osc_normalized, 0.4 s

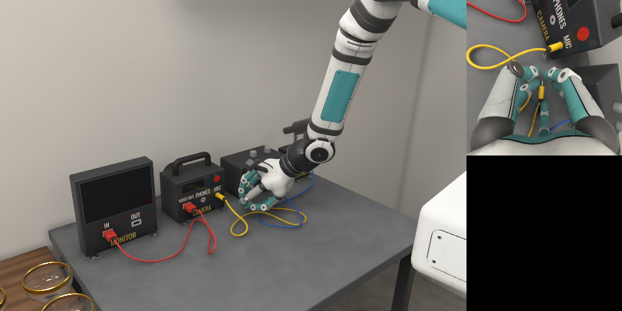R 706 -119 47, 66 24 -72, 27 -96 -7, 60, tips 0 -22 146, 12 -4 146, 13 18 147, -40 56 147, -15 -5 146. Base. Camera 34 603 573, 66 -65 -38, -70 -71 1

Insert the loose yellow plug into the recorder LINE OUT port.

[0.011, 0.005, 0.102, 0.067, 0.026, -0.020, 0.24, 0.000, 0.000, 0.000, 0.000, 0.000, 0.000, 0.000, 0.000, 0.000, 0.000, 0.000, 0.000, 0.000, 0.000, 0.000, 0.000, 0.000, 0.000]
